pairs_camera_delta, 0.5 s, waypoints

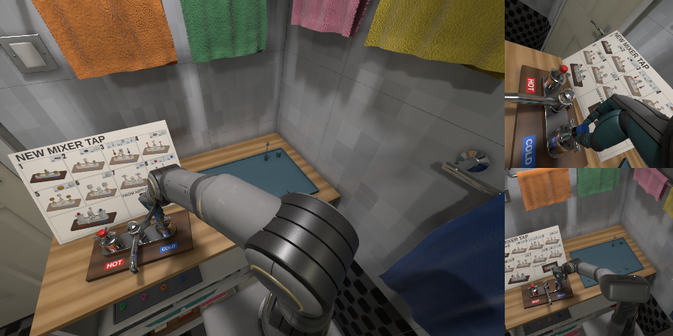R -272 134 576, -1 73 68, -84 -37 39, 6, tips 12 27 105, 14 53 105, 5 38 52. Base. Camera 623, 0 -72 -69

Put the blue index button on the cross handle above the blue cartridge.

position x=+0 y=+7 z=+7 rotation rx=+0.0 ry=+0.0 rz=+0.0 grip=-6 thumb thumb_x=+2 thumb_y=+11 thumb_z=-4 index index_x=+1 index_y=-9 index_z=-3 middle middle_x=+0 middle_y=+0 middle_z=+0 | base forward=+0 left=+0 turn_left=+0.0
